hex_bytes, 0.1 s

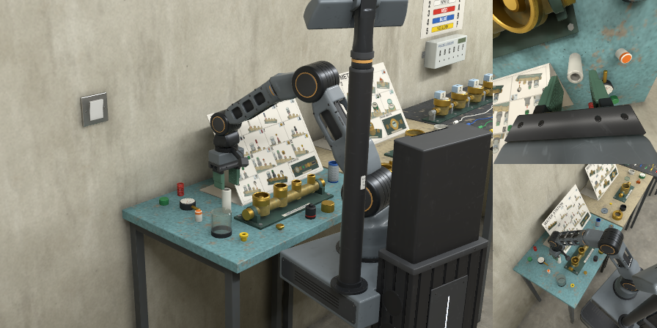R -59 787 1974, 0 100 0, -75 0 -66, 45. Camera 885, 0 35 94, 100 0 0

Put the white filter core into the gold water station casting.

800800800800800800849
